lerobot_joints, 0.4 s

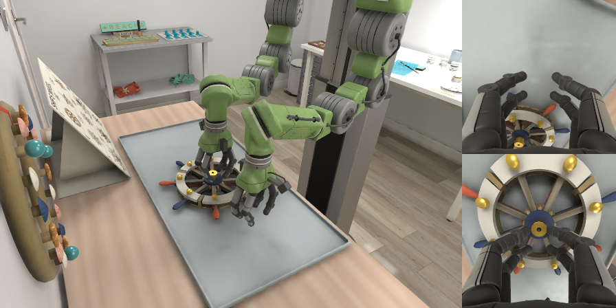R joints -35 18 48 42 127 139 -20, 513 99 64, 0 0 -100, -100 -3 0, 25, tips 19 -21 147, 18 21 147, -18 20 147, -18 -20 147. L joints 13 -10 78 42 125 142 -54, 512 301 72, 0 0 -100, 97 26 0, 40, tips 19 28 147, 18 -28 147, -18 -28 146, -18 28 146. Torso joints 662. Base. Camera 877 795 630, -43 -73 -54, -87 50 3
{"right_j1.pos": -34.5, "right_j2.pos": 18.2, "right_j3.pos": 48.2, "right_j4.pos": 42.1, "right_j5.pos": 126.9, "right_j6.pos": 138.7, "right_j7.pos": -20.5, "right_grip.pos": 20, "right_thumb_x.pos": 18.6, "right_thumb_y.pos": -20.7, "right_thumb_z.pos": 147.0, "right_index_x.pos": 18.4, "right_index_y.pos": 20.5, "right_index_z.pos": 146.5, "right_middle_x.pos": -18.4, "right_middle_y.pos": 20.4, "right_middle_z.pos": 146.8, "right_ring_x.pos": -18.4, "right_ring_y.pos": -20.4, "right_ring_z.pos": 146.8, "left_j1.pos": 13.5, "left_j2.pos": -9.6, "left_j3.pos": 78.0, "left_j4.pos": 41.7, "left_j5.pos": 124.9, "left_j6.pos": 141.8, "left_j7.pos": -53.9, "left_grip.pos": 31, "left_thumb_x.pos": 18.6, "left_thumb_y.pos": 27.9, "left_thumb_z.pos": 146.7, "left_index_x.pos": 18.4, "left_index_y.pos": -27.8, "left_index_z.pos": 146.7, "left_middle_x.pos": -18.4, "left_middle_y.pos": -28.2, "left_middle_z.pos": 146.4, "left_ring_x.pos": -18.4, "left_ring_y.pos": 27.9, "left_ring_z.pos": 146.5, "t1.pos": 662.1, "forward.pos": 0.0, "left.pos": 0.0, "turn_left.pos": 0.0}

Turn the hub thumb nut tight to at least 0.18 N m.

{"right_j1.pos": -34.7, "right_j2.pos": 11.0, "right_j3.pos": 60.3, "right_j4.pos": 35.3, "right_j5.pos": 129.3, "right_j6.pos": 135.3, "right_j7.pos": -72.7, "right_grip.pos": 20, "right_thumb_x.pos": 18.6, "right_thumb_y.pos": -20.5, "right_thumb_z.pos": 147.0, "right_index_x.pos": 18.4, "right_index_y.pos": 20.2, "right_index_z.pos": 146.4, "right_middle_x.pos": -18.4, "right_middle_y.pos": 20.7, "right_middle_z.pos": 146.9, "right_ring_x.pos": -18.4, "right_ring_y.pos": -20.7, "right_ring_z.pos": 146.9, "left_j1.pos": 13.5, "left_j2.pos": -9.6, "left_j3.pos": 78.0, "left_j4.pos": 41.7, "left_j5.pos": 124.9, "left_j6.pos": 141.8, "left_j7.pos": -53.9, "left_grip.pos": 32, "left_thumb_x.pos": 18.0, "left_thumb_y.pos": 27.8, "left_thumb_z.pos": 146.7, "left_index_x.pos": 18.4, "left_index_y.pos": -27.8, "left_index_z.pos": 146.7, "left_middle_x.pos": -18.4, "left_middle_y.pos": -28.3, "left_middle_z.pos": 146.7, "left_ring_x.pos": -18.4, "left_ring_y.pos": 27.8, "left_ring_z.pos": 147.2, "t1.pos": 662.1, "forward.pos": 0.0, "left.pos": 0.1, "turn_left.pos": 0.0}
